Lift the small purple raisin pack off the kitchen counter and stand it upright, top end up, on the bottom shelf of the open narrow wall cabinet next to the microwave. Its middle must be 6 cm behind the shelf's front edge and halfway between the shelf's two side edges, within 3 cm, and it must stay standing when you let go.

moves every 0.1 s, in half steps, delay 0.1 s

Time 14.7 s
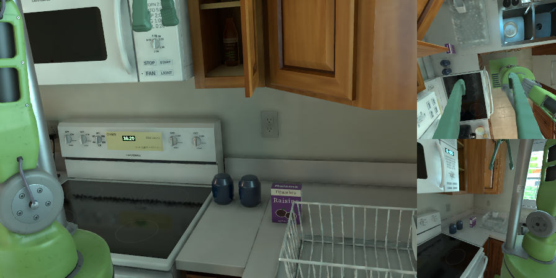C518 R468510498500600500471500404140e405477445

hold
R507512504499496497500
R520530510499488494500
R534550517498478492500
R544566524498472489500
R549576527499468487500
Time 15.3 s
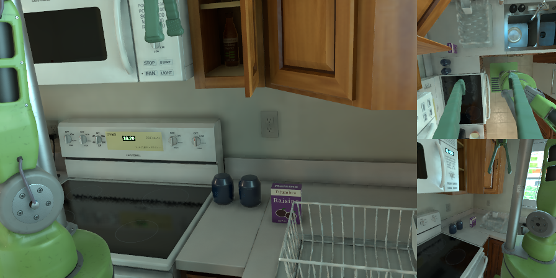C518 R474518501504600499482500402140e404477444

R552578527500466486500
R553578525501466484500
R554578528504466483500
R552580527504466483500
R552580527504466483500
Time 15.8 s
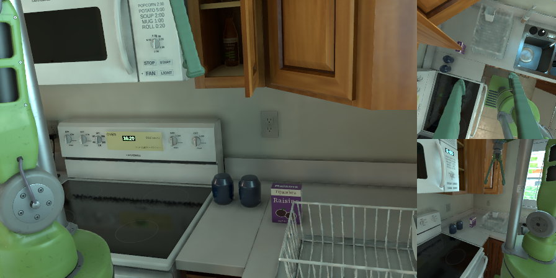C518 R488540508516599502514500401140e403477444

R552580529505464484500
R552582529507464486500
R552582529507466486500
R552582529508466484500
R551584531510466485500
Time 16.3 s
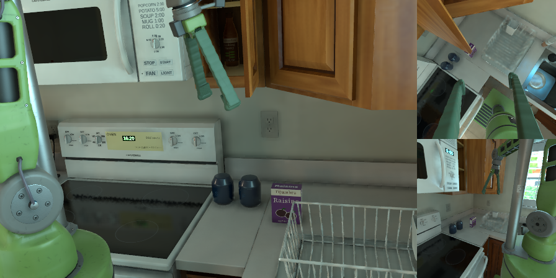C518 R502562516526596513545500411140e405477445

R551586531510466485500
R554588535512468486500
R553588537512468486500
R553586537513470487500
R550582537513472487500
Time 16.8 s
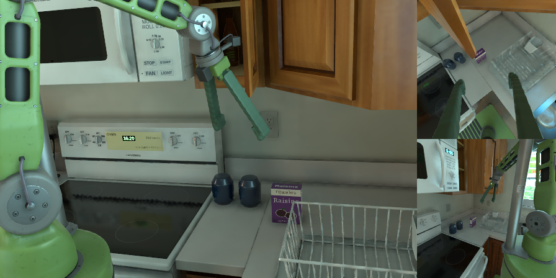C518 R516586525530591530571500429140e413478450

R545578537513474487500
R542572535512478489500
R541566532513480492500
R539564532513482492500
R538562534513484492500
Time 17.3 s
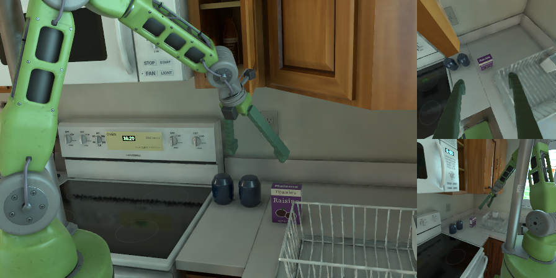C518 R527606535528584546585501447140e431483457

R535562535512484493500
R537566538513484492500
R541570543514486493500
R542574549516486494500
R543578554517486492500
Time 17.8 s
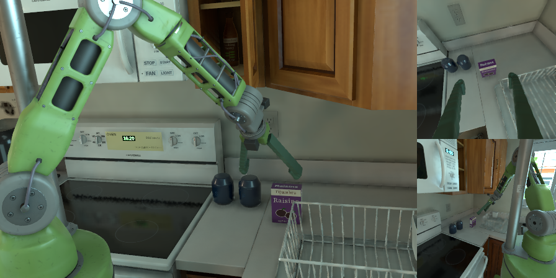C518 R537625545525577559592501460140e450494465

R544578557517488492500
R542572556517492492500
R534558546516494494500
R524540532513496494500
R514520519
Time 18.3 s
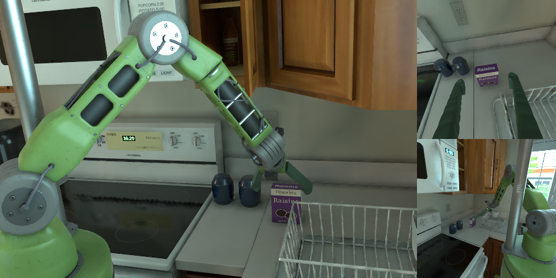C518 R546644559522568570595501470140e471513474

R507506507
hold
hold
R501502503
R503514514
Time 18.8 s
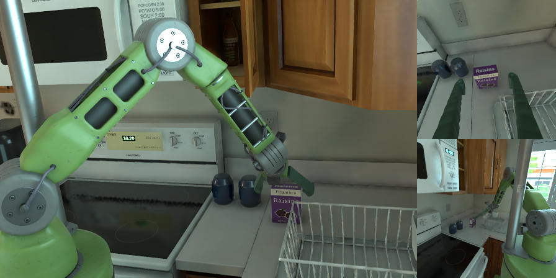C518 R548646560523566572595500470140e473517475

R509528527497500501500
R513544539
R514552548496500502500
R515556550494500501500
R514552548
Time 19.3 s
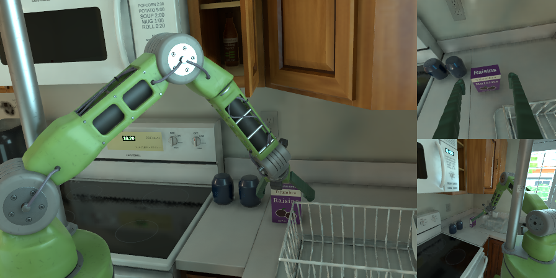C518 R551656570521568570596501470140e477525481

R512540536498500499500
R508526524498500499500
R504512512
hold
R500500500
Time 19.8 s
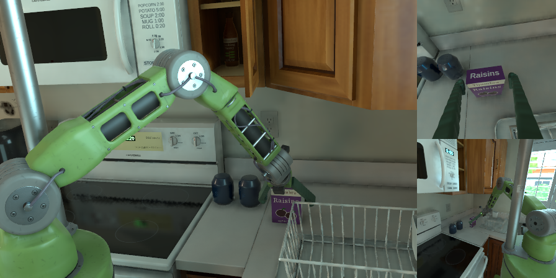C518 R553664577521570569596500471140e480535487

R500500500500500500460
R500500500500500500460
R501500498500500500460
hold
R500500500
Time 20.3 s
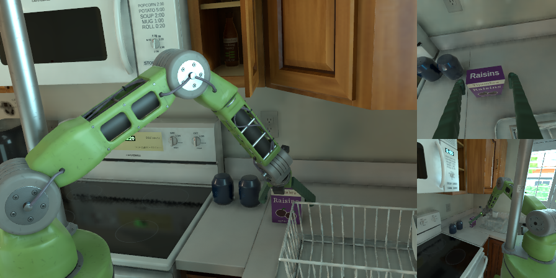C518 R553664577521569569596500471140e480535487

R500500500500500500460
R500500500500500500463
hold
hold
hold
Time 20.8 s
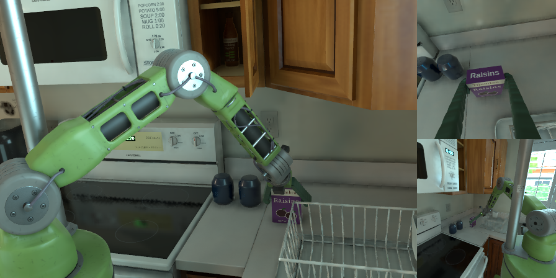C518 R553664577521569569596500471111e480535487

hold
hold
R500498500
R497480501
R491458496
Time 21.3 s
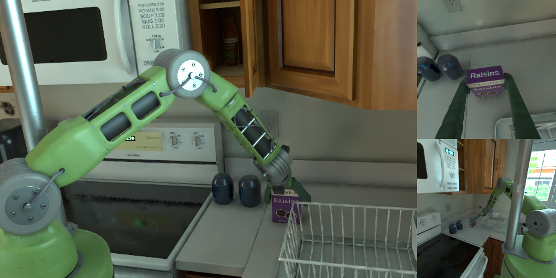C518 R553664577521570569596500471108e480534487

R476434489503500499500
R459420483
R443420477503500499500
R431426474504500501500
R425432475504498501500
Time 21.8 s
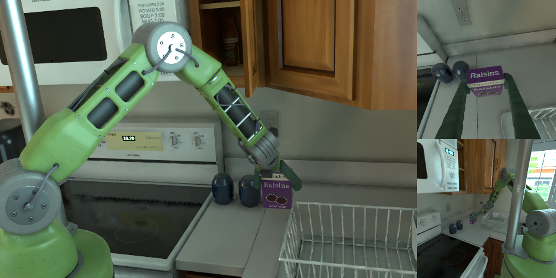C518 R543645573523568570595499470108e471519483

R424434477504498501500
R422432480
R421430482503498499500
R425428487
R429424492503498502500
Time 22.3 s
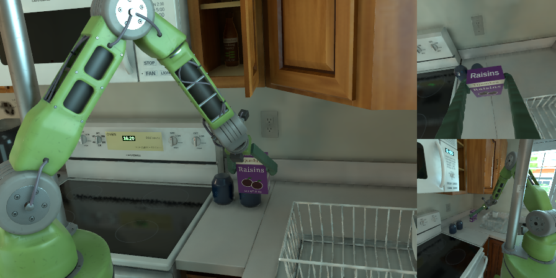C518 R522627566524565572595499469108e454499475

R435418498
R441414502
R450410508
R457406515500498500500
R468404520497498501500
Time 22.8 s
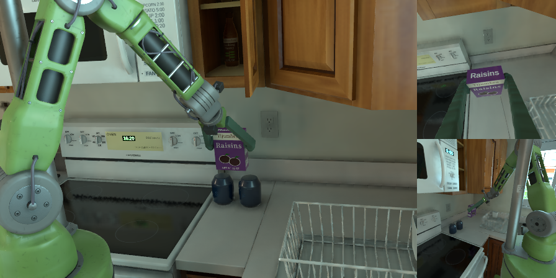C518 R506604567523565573595500470108e433486465

R478402524
R486404525499498502500
R493404526499498502500
R498402529497498501500
R502400530497500501500
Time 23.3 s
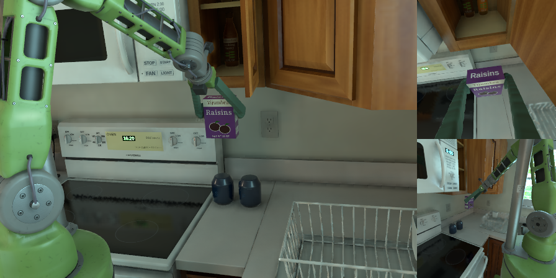C518 R502579573521567571596500471108e419480458

R506400530499500502500
R508400529499500502500
R510400525
R509400523500500500500
R508404517
